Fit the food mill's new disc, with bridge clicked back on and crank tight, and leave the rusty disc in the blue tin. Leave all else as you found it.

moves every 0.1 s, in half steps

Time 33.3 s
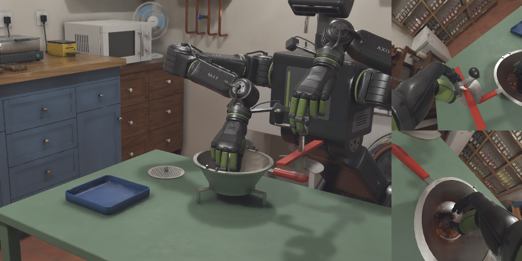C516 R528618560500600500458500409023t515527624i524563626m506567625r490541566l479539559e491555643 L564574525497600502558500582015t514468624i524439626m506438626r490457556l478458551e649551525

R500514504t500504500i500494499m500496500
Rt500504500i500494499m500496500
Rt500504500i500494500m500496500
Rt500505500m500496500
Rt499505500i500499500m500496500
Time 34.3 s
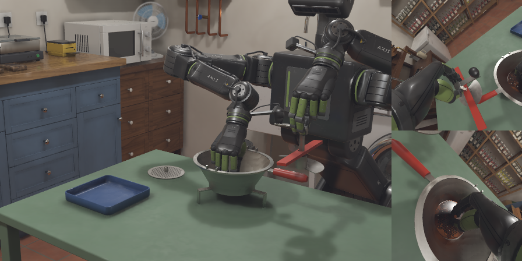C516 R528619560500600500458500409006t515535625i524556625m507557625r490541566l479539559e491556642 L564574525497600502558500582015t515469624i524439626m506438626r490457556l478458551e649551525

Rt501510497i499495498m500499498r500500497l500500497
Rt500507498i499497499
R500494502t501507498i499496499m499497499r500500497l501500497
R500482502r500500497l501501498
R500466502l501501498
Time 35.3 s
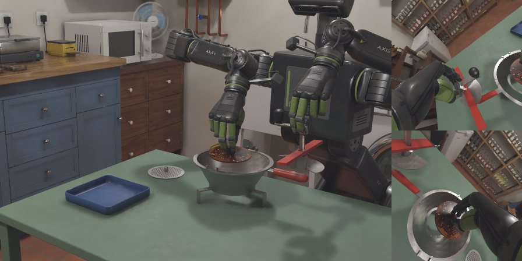C516 R525596560500600500458500409003t515538624i524555625m506557625r490541558l479541552e492545646 L564574525497600502558500582015t515469624i524439626m506438626r490457556l478458551e649551525

R414468496r500501498l500501499
R396490495m500496498l500501499
R392500495500502500500
R394506495498504500500
R396514495498508500500e489520518
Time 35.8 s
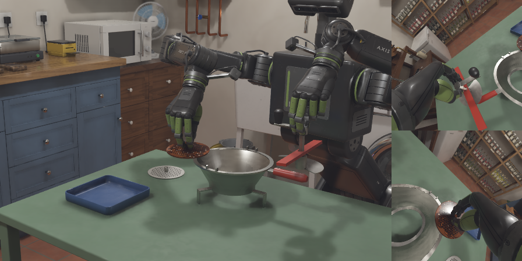C516 R496595558501600500456500410003t515538624i524555625m506557625r490542557l478542551e487549655 L564574525497600502558500582015t515469624i524439626m506438626r490457556l478458551e649551525

R398524496498514502500e494518508
R400534496500518502500e496522498
R402540496500522500500e498524492
R404544496500524500500
R406548496500524502500
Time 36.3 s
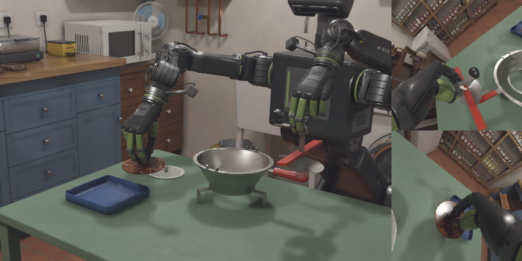C516 R469606557501600501440501420003t515538624i524555625m506557625r490542557l478542551e486555654 L564574525497600502558500582015t515469624i524439626m506438626r490457556l478458551e649552525

R410546496498524502500
R418542496498524502500
R430536497500520502500
R450526496500514502500
R470514497498510502500
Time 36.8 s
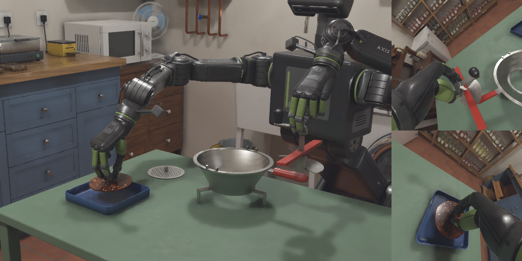C516 R449617555500600500426500432003t515538624i524555625m506557625r490542557l478542551e488563647 L564574525497600502558500582015t515469624i524439626m506438626r490457556l478458551e649552525

R486504499
hold
hold
hold
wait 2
R504508502498500502500
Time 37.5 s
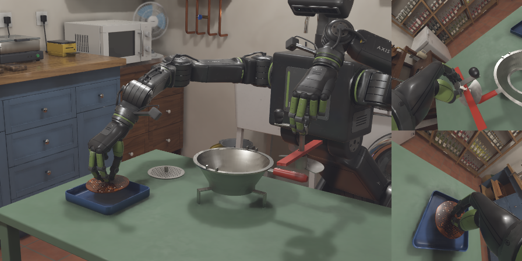C516 R448617555500600500426500433003t515538624i524555625m506557625r490542557l478542551e488564646 L564574525497600502558500582015t515469624i524439626m506438626r490457556l478458551e649552525

R506522500494500504500
R506530500494500504500
R504530500496500504500e500510500
R502526502
R502518502t500507498m500495498r500501499
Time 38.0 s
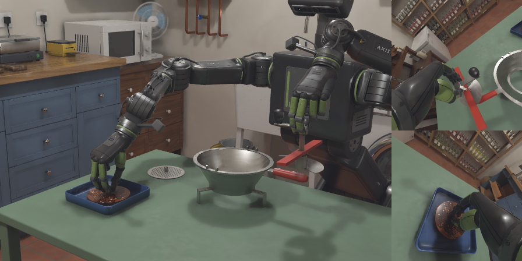C516 R449625554497600496426495433003t515538624i524555625m506557625r490542557l478542551e488567647 L564574525497600502558500582015t515469624i524439626m506438626r490457556l478458551e649551525

R502510502
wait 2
Rt500505499i499498499m500497499
R502498502t500501500i500499500m500499500
R502496504t500498500i500502500m500502500
R502492502t500496500i500504500m500504500
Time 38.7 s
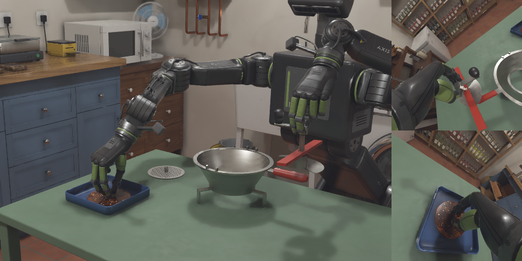C516 R449626554497600496426495433006t514536624i524556625m506559625r490543556l478542551e488567647 L564574525497600502558500582015t515469624i524439626m506438626r490457556l478458551e649552525

R500480502t500492500i501510500m500508500r500499501l500499501
R502466504t500484500i500519500m500518500r500499502
R507452514i500516500m500513500r500498506l501498505
R517446529500498498500i499509500r500499504l500499503
R534460554502494498500i500502500l501499506
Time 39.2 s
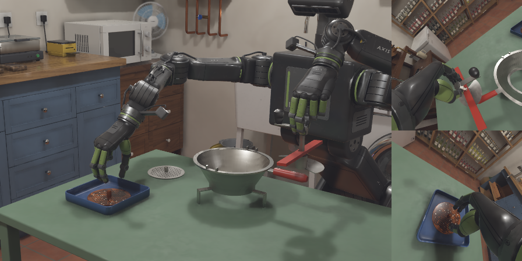C516 R452616558497600496426495432039t514520624i524574625m506574625r490541561l478540555e486563651 L564574525497600502558500582015t515469624i524439626m506438626r490457556l478458551e649551525

R549482576502494498500t501499500r500498503e476476581
R556496587502494498500r500498503l501499504e480482589
R558498591502492498500r500499503l500500502e486488591
R558500589502492498500l500500501e490496586
R560498589504492496500r500501502e496496582
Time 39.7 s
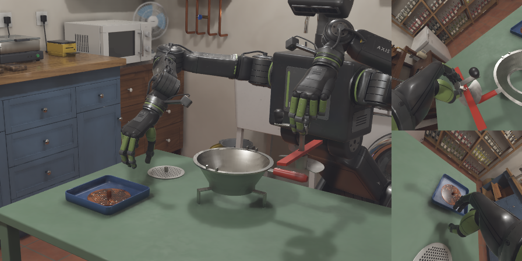C516 R467615582498600497431497428039t515520624i524574625m506574625r490540564l479539559e481559676 L564574525497600502558500582015t515469624i524439626m506438626r490457556l478458551e649552525

R560498587504492496500e500498580
R558502587504492498500e505504578
R551498576502494498500e507504572
R543500566502494498500e509504558
R532500547502496498500
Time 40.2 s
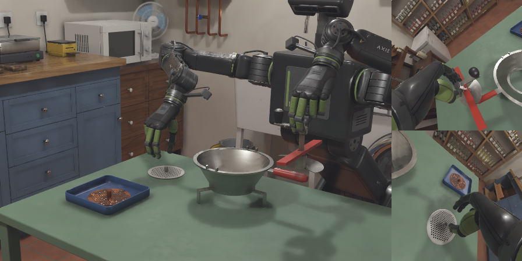C516 R481615602499600499436498423039t515520624i524574625m506574625r490540566l479539559e482559696 L564574525497600502558500582015t515469624i524439626m506438626r490457556l478458551e649551525

R521500531502498498500
R511498515502498498500
R504498504
hold
hold
R502498502
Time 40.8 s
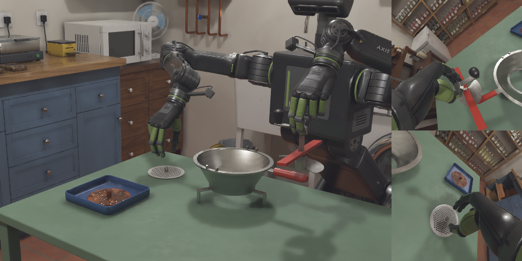C516 R483615605500600500436500423039t515520624i524574625m506574625r490540566l479539559e483559700 L564574525497600502558500582015t515469624i524439626m506438626r490457556l478458551e649551525

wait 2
R502498500 Li497514495m500512495
hold
R502498502
R502498502
hold
R502506500t500505500i500495500m500495500
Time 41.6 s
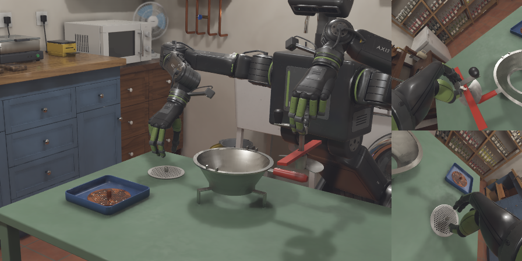C516 R483615605500600500436500423039t515520624i524574625m506574625r490540566l479539559e483559700 L564574525497600502558500582015t515469624i524439626m506438626r490457556l478458551e649551525

R500518500
R498530502i500495500
R498538502t500504500i500495500m500495500
R500540500t500504500i500495500
R502532500i500495500m500495500
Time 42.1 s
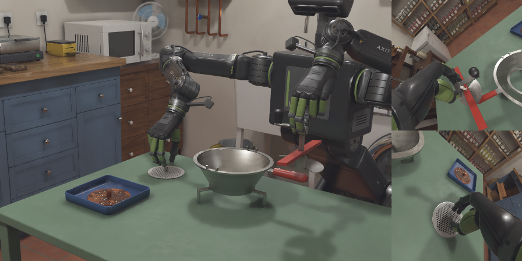C516 R482624604500600500436500423025t515526624i524566625m506567625r490540566l479539559e483563699 L564574525497600502558500582015t515469624i524439626m506438626r490457556l478458551e649551525

R502520502t500504500i500495500m500495500
R502508502t500504500i500495500m500495500
Rt500504500i500495500m500495500
Rt500504500i500495500m501495500
Rt500504500i500495500m501495500
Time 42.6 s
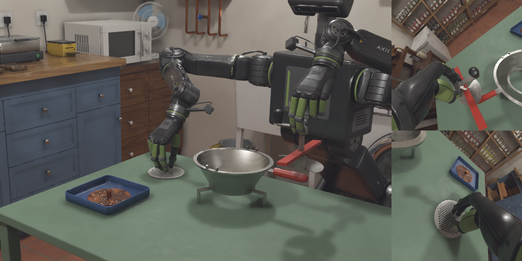C516 R483627604500600500436500423012t516532624i524559625m506560625r490540566l479539559e483564698 L564574525497600502558500582015t515469624i524439626m506438626r490457556l478458551e649551525

Rt499504500i500495500m500495500
Rt499504500i500494500m500495500
Rt500505500m500499500
Rt500503499i499498499m500498499
Rt501508497i498497498m499496498r500500498l500500498
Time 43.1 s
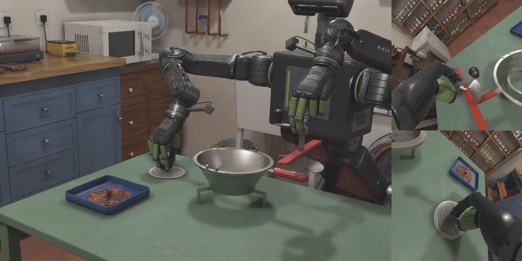C516 R483627604500600500436500423005t515535625i525554626m507556626r490540566l479539559e483564698 L564574525497600502558500582015t515469624i524439626m506438626r490457556l478458551e649551525

Rt501510496i498496498m499495497r500500497
Rl501500497
Rt501510497i499494498m500494497r500500497
Rm500494498r500500497l501501498
Rl500500498
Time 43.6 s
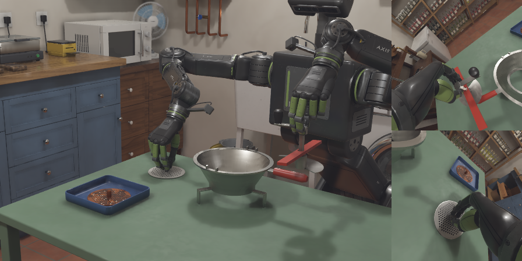C516 R483627604500600500436500423003t515536624i524554625m506555625r491540562l479540556e483564698 L564574525497600502558500582015t515469624i524439626m506438626r490457556l478458551e649551525

R500496500m500495498r500500497l500500498
hold
Rr499501497l500501498
hold
hold
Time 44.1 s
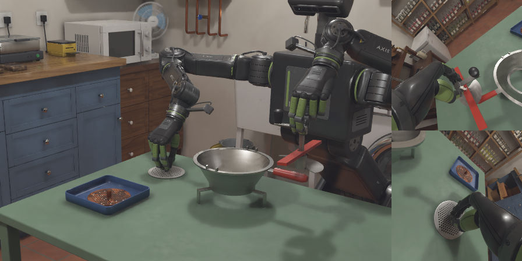C516 R482627604500600500436500423003t515536624i524553625m506555625r490541558l479541553e483564698 L564574525497600502558500582015t515469624i524439626m506438626r490457556l478458551e649551525

R502484500r500501499l500501498
R502470500
R502450500e502478506
R506432498500498500500r500501499e504466502
R519424485500494500500e501466488
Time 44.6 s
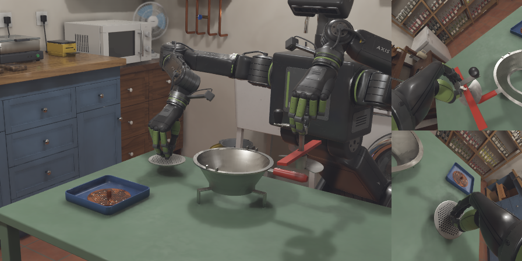C516 R483615604500600500437500422003t515536624i524553625m506555625r490542556l478541551e483560699 L564574525497600502558500582015t515469624i524439626m506438626r490457556l478458551e649552525

R533424469500488500500
R546430456500482500500
R556438448500478500500 L502498500
R562444445500480500500
R565448443500482500500e503462430
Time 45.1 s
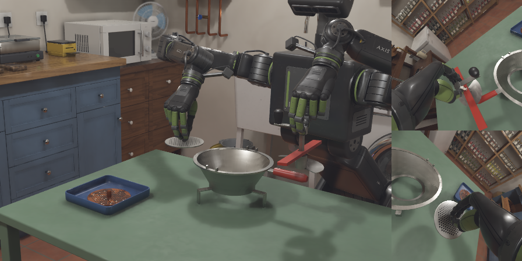C516 R498598590500600500452500413003t515536624i524553625m506555625r490542556l478541551e482551686 L564574525497600502558500582015t515469624i524439626m506438626r490457556l478458551e649551525

R569460439500486500500e507464422
R569472435500490500500e512470414 Lt503477492
R571484433e516476411
R573490435498498500500e522480409
R573494435e528484409
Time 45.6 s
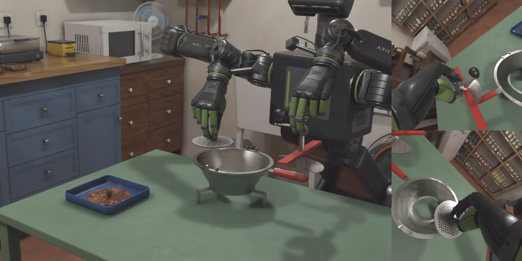C516 R517593571500600500458500409003t515536624i524553625m506555625r490542556l478541551e486543663 L564574525497600502558500582015t515469624i524440626m506439625r490457556l478458551e649551525

R569502437e532490411
R554524450
R537548468
R519562487
R506562500
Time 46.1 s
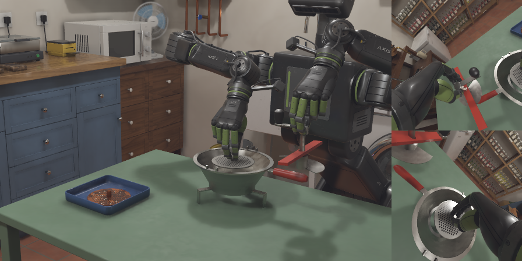C516 R528604561500600500458500409003t515536624i524553625m506555625r490542556l478541551e492546645 L564574525497600502558500582015t515469624i524440626m506439625r490457556l478458551e649551525

R500548504
R500530504
R502512504e500502498
hold
R500496502
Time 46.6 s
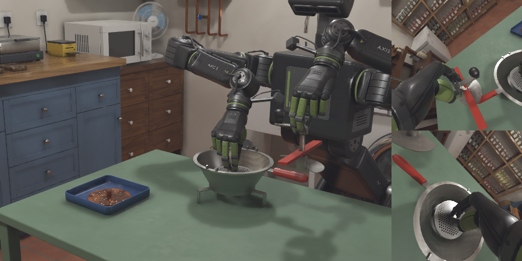C516 R528610561500600500458500409003t515536624i524553625m506555625r490542556l478541551e491550644 L564574525497600502558500582015t515469624i524440626m506439625r490457556l478458551e649551525

hold
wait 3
R498498504
hold
hold
hold
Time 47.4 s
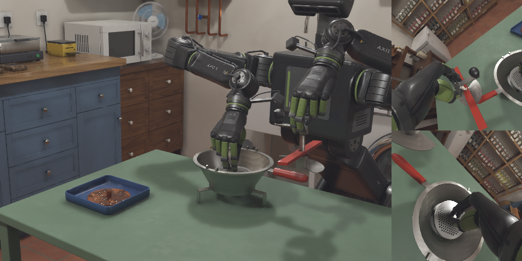C516 R528610561500600500458500409003t515536624i524553625m506555625r490542556l478541551e491550645 L564574525497600502558500582015t515469624i524440626m506439625r490457556l478458551e649551525

R500508500
R502518498
R502526498
R500526498
R500524500 Lt502476491m500511495
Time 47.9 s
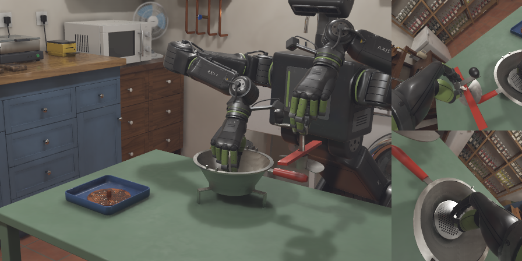C516 R528616560500600500458500409003t515536624i524553625m506555625r490542556l478541551e491553643 L564574525497600502558500582015t515469624i524440626m506439625r490457556l478458551e649551525

R502518502
R502508504
R500500504
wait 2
Rt501505499i499498499m500497499
R500498502t500501500i500499500m500500501
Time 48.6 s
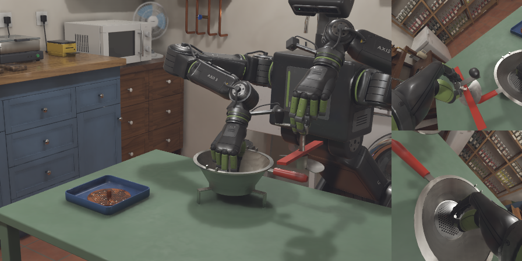C516 R528618560500600500458500409004t515536624i524554625m506555625r490542556l478541551e491555643 L564574525497600502558500582015t514469624i524440626m506438625r490457556l478458551e649551525

R500496502t500498500i500502500m500502500
R500494502t500496500i500504500m500504500
Rt500490499i500514499m500512499r500499502l500499501
Rt500482500i501522499m500521499r500497503l501497503
Rt500487500i500518500m500516500r500499506l500498505
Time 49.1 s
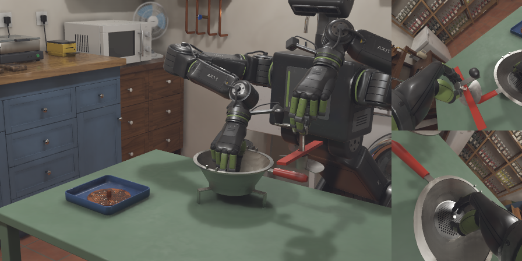C516 R528618560500600500458500409034t515522624i525571625m506571625r490540559l479539553e491555643 L564574525497600502558500582015t514469624i524440626m506438625r490457556l478458551e649551525

Ri499509500m500508500r500499504l500499503
Rr500500503l500500502
R500492504t500493500i500506500m500507500r500500502l501500502 L498496506
R500480504t500484500i500515500m500515500r500500502 L489496514
R500460502m500514500r500500502e502474506 L479496525502500500500
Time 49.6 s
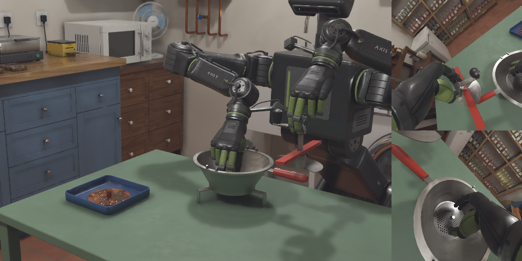C516 R528615560500600500458500409062t515509624i524585625m506585625r490540563l479539557e491554643 L562574527497600502558500582015t514469624i524440626m506438625r490457556l478458551e648551525

R500438502r500500502l500500502e506462506 L464496538
R496420508t500497500i500503500r500500502e503456516 L452496550502500502500
R489412520500502500500l500500502 L443496558502500502500
R478416537500506500500 L439496563502500502500
R461438562500508500500 L439496565504502502500e425482511
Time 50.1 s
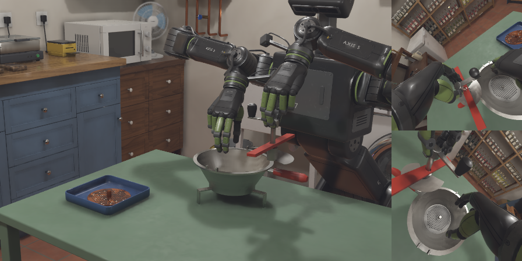C516 R524594566500600499455499411073t515503624i524591625m507590625r490540566l479539559e491543650 L548574541496600505558499581015t514469624i524440626m506438625r490457556l478458551e632547526

R448458584500510500500 L437496565e427478515
R446468590500512500500 L437496565502500502500t504476491e423480521
R446470590502512500500 L439498563502500502500e425486523
R446470590502512500500 L441500561504502502500e429490525
R446470588502512500500 L448508554
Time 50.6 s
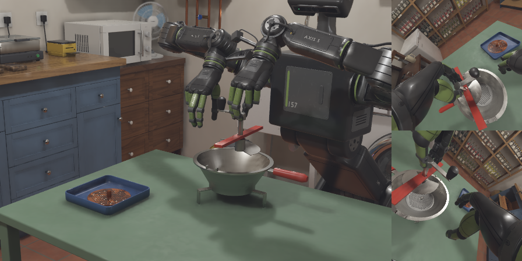C516 R509586590500600499445499416073t515503624i524591625m507590625r490540566l479539559e485541676 L530575558495600508559497581015t515469624i524440626m506439625r490457556l478458551e611543531

R446472588502512500500 L462526540502500502500
R448472584500512500500 L479538525
R457474576500510500500 L494534510
R465478561502508500500e513510565 L502520502
R476484541502506502500
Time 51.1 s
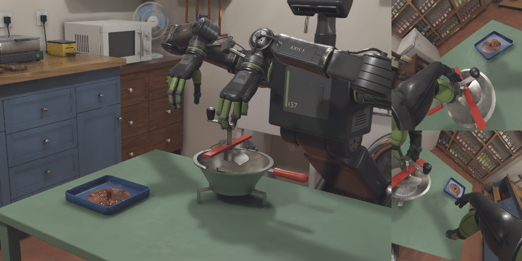C516 R496580610500600499437500422073t515503624i524591625m506590625r490540566l479539559e486546701 L526583563494600508559497581015t515469624i524440626m506439625r490457556l478458551e604546533

R487490523502504502500 L504500498
R496494510
hold
R502498500500500500500
hold
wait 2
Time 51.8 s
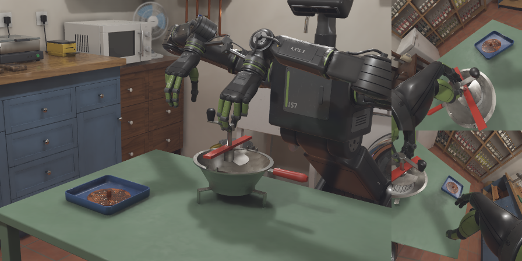C516 R495579613500600500437500423073t515503624i524591625m507590625r490540566l479539559e487546704 L526584562494600508559497581015t515469624i524440626m506439625r490457556l478458551e604547533

R506498498 L506494498
hold
hold
hold
L504504498502502502500
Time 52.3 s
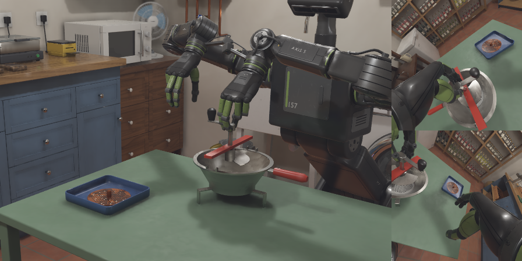C516 R495579612500600500437500423073t515503624i524591625m507590625r490540566l479539559e487546703 L526583562494600508559497581015t515469624i524440626m506439625r490457556l478458551e604547533

L504510498
L504516498502502502500
L502520500
L504522500
L504520500
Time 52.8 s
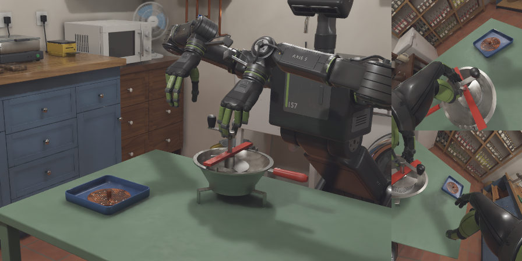C516 R495579612500600500437500423073t515503624i524591625m507590625r490540566l479539559e487546703 L526589562493599509560497580015t515469624i524440626m506439625r490457556l478458551e605550531

R504496500 L508514496e506502496
L512506493
L514500491
L514502493
L512502495
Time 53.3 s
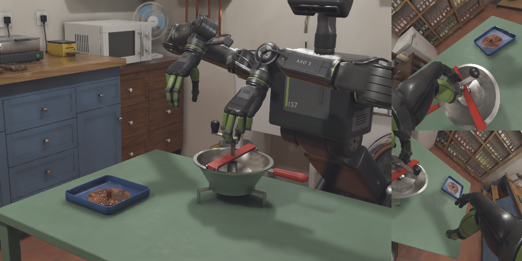C516 R495579612500600500437500423073t515503624i524591625m507590625r490540566l479539559e487546703 L529592560493599509560497580015t515469624i524440626m506439625r490457556l478458551e608551530

L510500494
L506500498
L502500500
L498502502
L498504504
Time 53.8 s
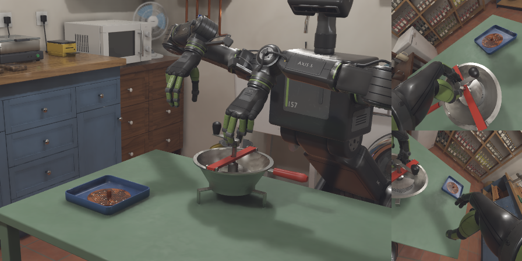C516 R495579612500600500437500423073t515503624i524591625m507590625r490540566l479539559e487546703 L529593560493599509560497580015t515469624i524440626m506439625r490457556l478458551e609552530

L500502504
hold
hold
L502494500
L502496500
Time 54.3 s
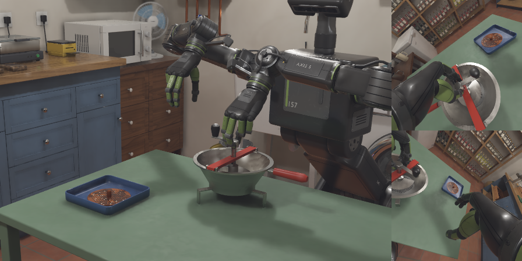C516 R495579612500600500437500423073t515503624i524591625m507590625r490540566l479539559e487546703 L529594560493599509560497580015t515469624i524440626m506439625r490457556l478458551e608552530

L500500500
L500504500
L502504500
L502506502
L502508500
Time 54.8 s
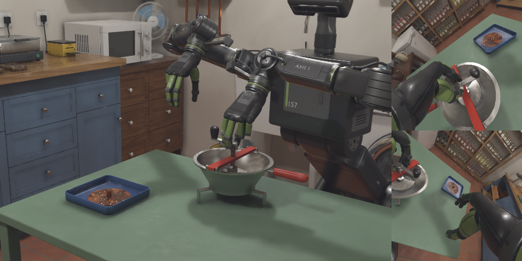C516 R495579612500600500437500423073t515503624i524591625m507590625r490540566l479539559e487546703 L528596560493599509560497580015t515469624i524440626m506439625r490457556l478458551e608553530

L504508500
L504506500
L504506500
L502508500
L502508500
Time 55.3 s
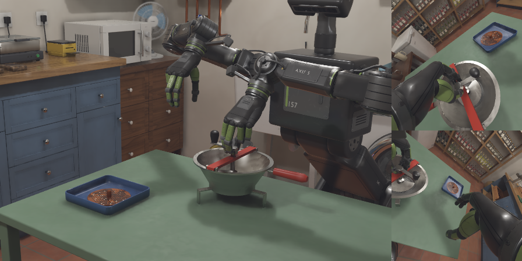C516 R495579612500600500437500423073t515503624i524591625m507590625r490540566l479539559e487546703 L528599560493599509560497580015t515469624i524440626m506439625r490457556l478458551e608555529

L502504500
hold
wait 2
L504496500t501480493i498510496m500508496
L504500500t500492498i499504499m500503499
Lt500501500i500499500m500499500
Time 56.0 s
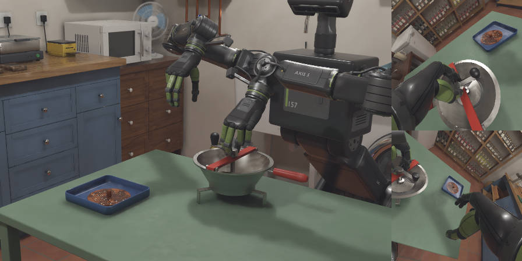C516 R495579612500600500437500423073t515503624i524591625m507590625r490540566l479539559e487546703 L528600560493599509560497580016t514469624i524439626m506438625r490457556l478458551e608556529

Lt501503500i500497500m500498500
L502498502496498496500t501505500i500495500m500495500
L504496502490496492500t501512500i500486500m500487500r500501502l500500502
L504500504486496491500t500510500i500488500m500489500r500502506l501502505
L504506504488498491500t500506500i500493500m500494500r500501505l501503505
